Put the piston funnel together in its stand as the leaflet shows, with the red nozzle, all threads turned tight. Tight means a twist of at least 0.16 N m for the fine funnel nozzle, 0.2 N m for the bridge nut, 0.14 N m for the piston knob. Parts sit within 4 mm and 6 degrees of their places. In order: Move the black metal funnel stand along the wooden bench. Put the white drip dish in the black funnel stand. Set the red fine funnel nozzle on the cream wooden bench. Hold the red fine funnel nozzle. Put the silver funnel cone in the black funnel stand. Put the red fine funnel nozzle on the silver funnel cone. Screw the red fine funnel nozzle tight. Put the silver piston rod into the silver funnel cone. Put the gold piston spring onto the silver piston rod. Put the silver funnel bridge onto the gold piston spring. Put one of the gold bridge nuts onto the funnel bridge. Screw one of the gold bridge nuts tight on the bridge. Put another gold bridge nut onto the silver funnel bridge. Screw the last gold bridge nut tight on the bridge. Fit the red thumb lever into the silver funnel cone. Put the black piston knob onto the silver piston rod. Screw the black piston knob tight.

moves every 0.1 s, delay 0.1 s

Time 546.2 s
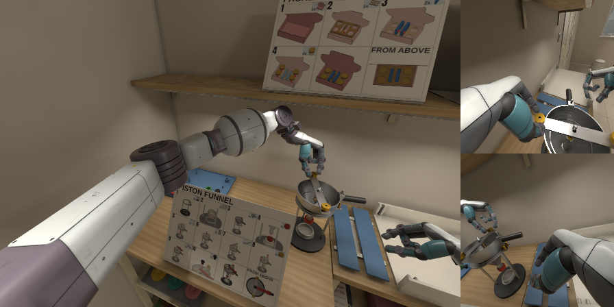C532 R622633331432565535545500589010t521537653i523580654m508554593e668541192 L582609390518589457409498458014t521467653i523419655m509446586e456569342

L496498497501470499500m500500503e460474503
L498502496500471499500e470474501
L499500496500472499500m500500503e478478500
L498500496500473500500m500500503e486496499
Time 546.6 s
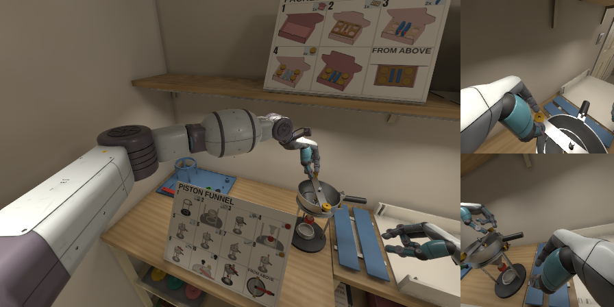C532 R622632331432565535545500589010t521537653i523580654m508554593e669541192 L582608390535588469434499425014t521466653i523418655m509446589e439560344

L498502496500473501500e493515499
L498500498500471501500m500499502e499514499
L499500497501468501500
L500499496501465501500
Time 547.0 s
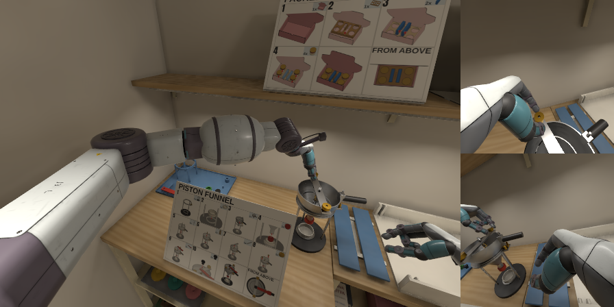C532 R622632331432565535545500589010t521537653i523580654m508554593e669541192 L581609389544588484468499405014t521466653i523418655m509446592e436561343

L501500495501460501500e528501502
L502501494500453501500e544500501
L502501494500451502500e557500499
L503500495500455502500e561501497
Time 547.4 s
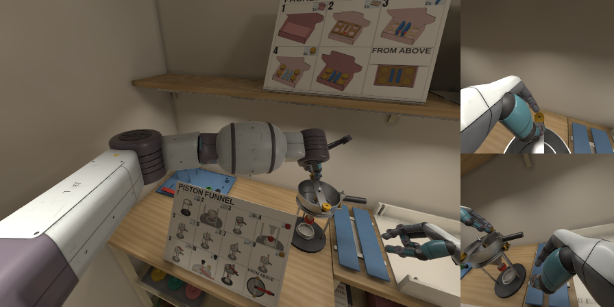C532 R622632331432565535545500589010t521537653i523580654m508554593e669541192 L581608388547588512526499404014t521466653i523418655m509446592e445562344

L503501496501466503500
L501501497500482503500
hold
L498500501
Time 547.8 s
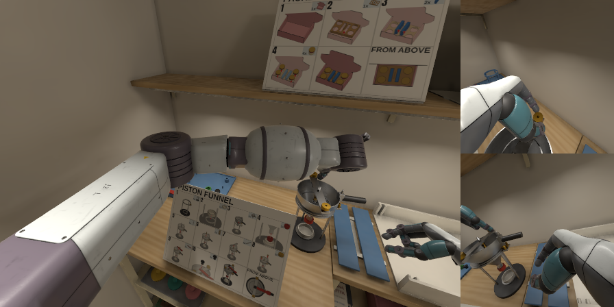C532 R621632331432565535545500589010t521537653i523580654m508554593e668541192 L581608388538588529561499421014t521466653i523418655m509446592e462563342

hold
Lt500497500i500503500
Lt500499500i500505500
hold
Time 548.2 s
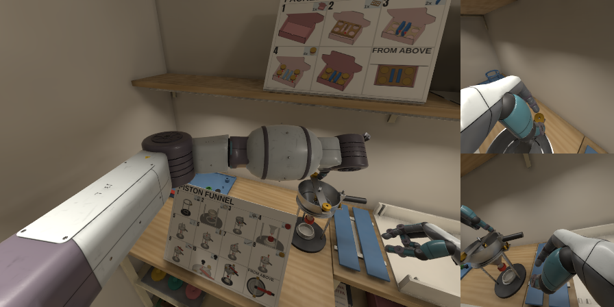C532 R622632331432565535545500589010t521537653i523580654m508554593e669541192 L581608388537588528561500421013t521465653i523419655m509446592e464563342

Lt500501500i500505500
Lt500498500i500502500
Lt501495499i501504499m500500499
Lt501491498i501507498m500501496
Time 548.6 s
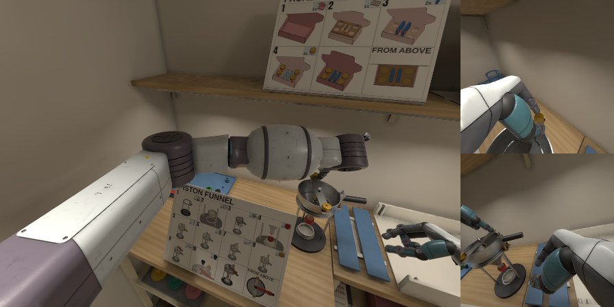C532 R622632331432565535545500589010t521537653i523580654m508554593e669541192 L581608388537589528561500421011t521466653i523423655m509446592e464563342

Lt501490497i501508497
Lt501490498i501509497m500500496
Lm500500496
Lm500500496
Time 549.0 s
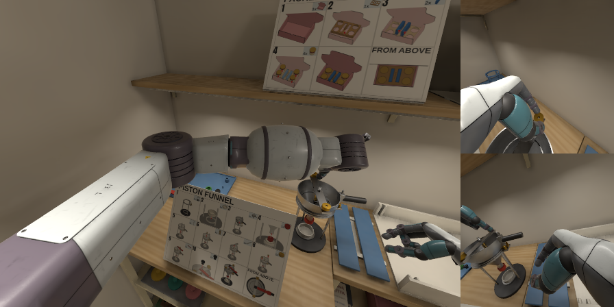C532 R622632331432565535545500589010t521537653i523580654m508554593e669541192 L581608388537589528561500421008t521464653i524424655m509446588e463563342

Lm500500496
L500500501500503500500
L499500502500511500500m500500496
L498500502500520500500e471497503
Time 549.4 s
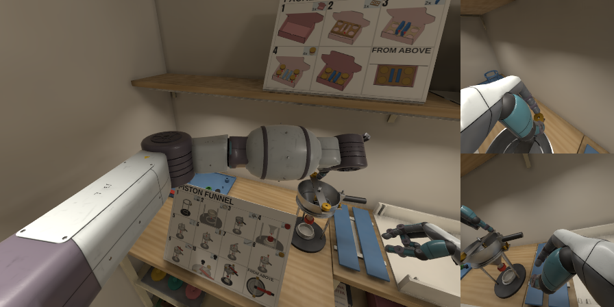C532 R622632331432565535545500589010t521537653i523580654m508554593e669541192 L581608388538589527559500419008t521463653i524424655m509446583e463563342

L497500504500526499500m500500497
L498499504500530499500m500499498e460497502
L498500504500531499500e460498501
L499499504500531499500e464498500
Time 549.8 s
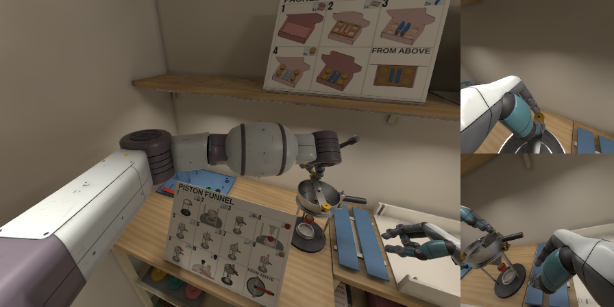C532 R622632331432565535545500589010t521537653i523580654m508554593e669541192 L581608389544589512525500403009t522464653i524424654m509445580e451562343

L499499504500531498500e468500500
L500499504500531498500e473500499
L500499504500532498500e480499499
L500499504499532499500
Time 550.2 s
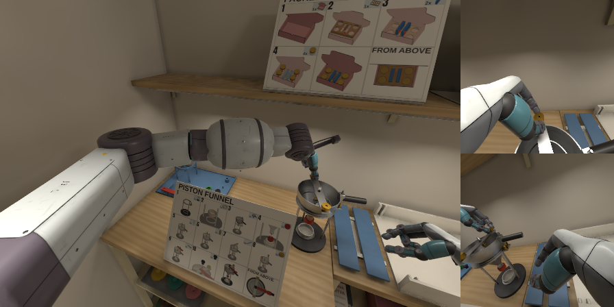C532 R622632331432565535545500589010t521537653i523580654m508554593e669541192 L581609389545589492483500402009t522463653i524424654m509445580e439561343

L501499504499531499500
L502498504500530498500e500501500
L502498504500529498500e506504500
L502498504500529498500e514512500
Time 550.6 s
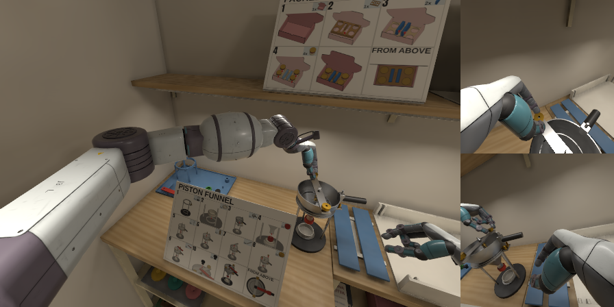C532 R622632331432565535545500589010t521537653i523580654m508554593e669541192 L581609389537589474443500418009t522463653i524424654m509445580e436561343

L503499503499530498500t498491498m500499499
L503499503499530499500
L504499502500531499500
L504499502500530499500
